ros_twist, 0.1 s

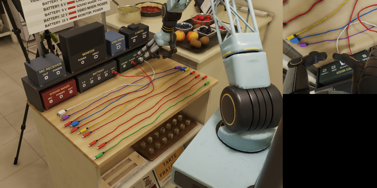R 655 -473 97, 20 -3 -98, 61 79 10, 14, tips 0 -20 158, 30 125 157, 0 18 160, -30 122 159. Camera -56 687 832, 48 -66 -59, -81 -59 0

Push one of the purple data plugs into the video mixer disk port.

twist: {linear: {x: -0.062, y: -0.020, z: 0.016}, angular: {x: 0.00, y: -0.07, z: -0.70}}
gripper: {position: 0.015}
thumb: {thumb_x: 0.000, thumb_y: 0.000, thumb_z: 0.000}
index: {index_x: 0.000, index_y: 0.000, index_z: 0.000}
middle: {middle_x: 0.000, middle_y: 0.000, middle_z: 0.000}
ring: {ring_x: 0.000, ring_y: 0.000, ring_z: 0.000}
